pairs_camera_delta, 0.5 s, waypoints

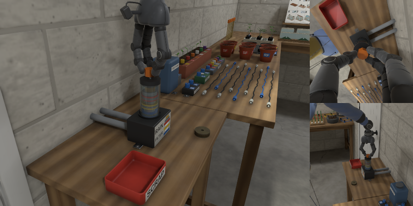R -10 -98 628, -2 90 43, -55 -37 75, 22, tips 0 -21 177, 15 23 178, -15 22 178. Camera 398, 2 -91 -42

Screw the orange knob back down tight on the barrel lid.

position x=+0 y=+5 z=+2 rotation rx=+0.4 ry=-0.1 rz=+0.3 grip=-14 thumb thumb_x=+0 thumb_y=+9 thumb_z=-3 index index_x=+0 index_y=-8 index_z=-2 middle middle_x=+0 middle_y=-6 middle_z=-2
